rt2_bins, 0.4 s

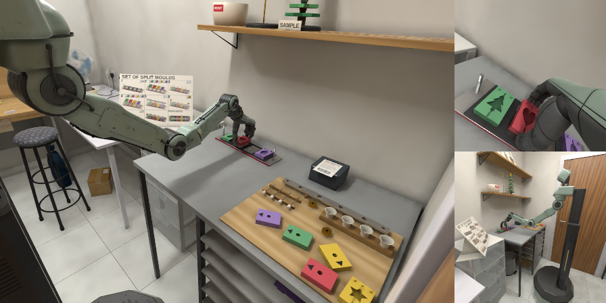R 856 84 43, 4 3 -100, 100 -4 4, 71, tips 20 11 149, 31 101 150, 8 101 150, -14 51 67. Base. Camera -36 -655 594, 64 60 -48, 70 -71 3

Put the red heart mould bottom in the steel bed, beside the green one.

0 125 129 125 130 127 128 131 128 128 128 128 128 128 128 128 128 128 128 128 128 128 128
